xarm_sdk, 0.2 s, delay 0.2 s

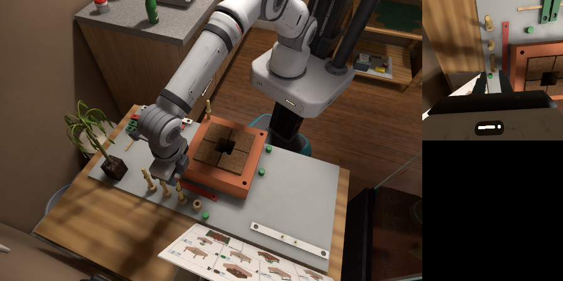R 723 95 193, 0 0 -100, -91 -41 0, 28. Camera 857 387 797, -39 -42 -82, -72 70 -1
arm.set_servo_cartesian([723.3, 95.1, 193.5, -179.9, 0.1, -66.0])
arm.set_gripper_position(216)

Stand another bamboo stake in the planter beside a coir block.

arm.set_servo_cartesian([722.7, 95.3, 163.8, -179.9, 0.1, -66.0])
